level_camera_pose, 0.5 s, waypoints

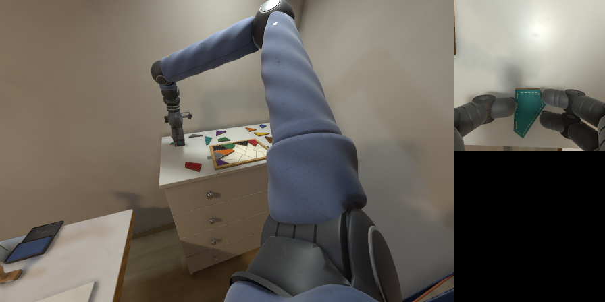R -257 399 728, 0 100 -1, 31 -1 -95, 29, tips 0 -27 159, 15 24 160, -15 24 160. Base. Head -51 32. Camera 433, 0 53 85, 100 0 0
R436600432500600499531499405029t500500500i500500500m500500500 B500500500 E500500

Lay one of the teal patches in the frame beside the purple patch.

R480598410500600498504498400014t500506498i500496499m500496499
